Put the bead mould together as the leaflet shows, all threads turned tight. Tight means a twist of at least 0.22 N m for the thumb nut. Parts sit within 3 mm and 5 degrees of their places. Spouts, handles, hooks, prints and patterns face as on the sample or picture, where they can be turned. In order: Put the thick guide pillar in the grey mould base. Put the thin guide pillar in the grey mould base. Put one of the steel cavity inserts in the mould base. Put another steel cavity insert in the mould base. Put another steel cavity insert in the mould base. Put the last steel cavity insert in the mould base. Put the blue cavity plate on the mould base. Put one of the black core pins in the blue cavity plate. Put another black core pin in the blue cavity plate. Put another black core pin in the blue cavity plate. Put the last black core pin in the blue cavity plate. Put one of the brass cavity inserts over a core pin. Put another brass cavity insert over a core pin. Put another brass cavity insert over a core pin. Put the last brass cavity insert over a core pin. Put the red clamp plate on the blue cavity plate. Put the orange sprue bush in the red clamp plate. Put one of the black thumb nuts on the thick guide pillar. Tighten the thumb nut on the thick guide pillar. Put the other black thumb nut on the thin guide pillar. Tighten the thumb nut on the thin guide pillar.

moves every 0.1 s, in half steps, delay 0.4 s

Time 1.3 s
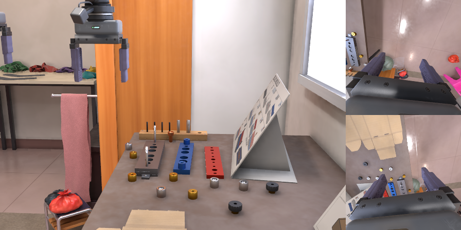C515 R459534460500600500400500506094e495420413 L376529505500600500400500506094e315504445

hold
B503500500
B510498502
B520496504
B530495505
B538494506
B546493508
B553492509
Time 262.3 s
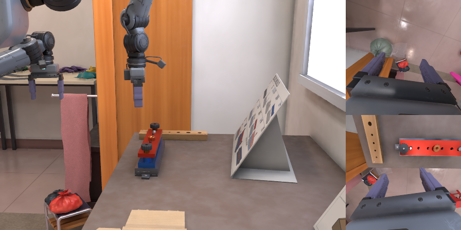C515 R468574578501600500513500401092e492443542 L379575603500600500400500495094e326549537

hold
hold
hold
hold
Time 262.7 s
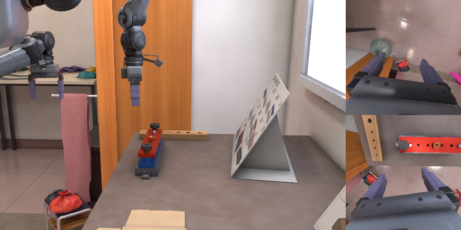C515 R466573578500600500513500401094e492442542 L379575603500600500400500495094e326549537

hold
hold
hold
hold
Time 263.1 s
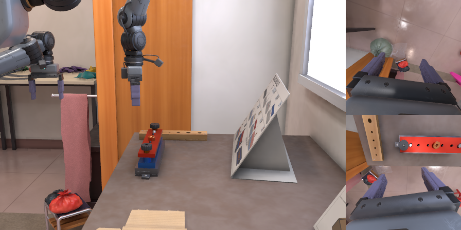C515 R466573578500600500513500401094e492442542 L379575603500600500400500495094e326549537

hold
hold
hold
hold
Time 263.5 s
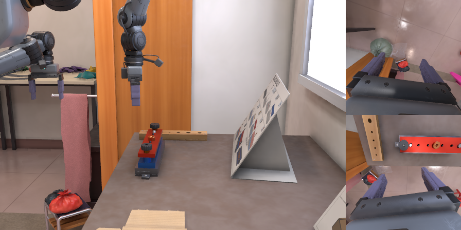C515 R466573578500600500513500401094e492442542 L379575603500600500400500495094e326549537

done
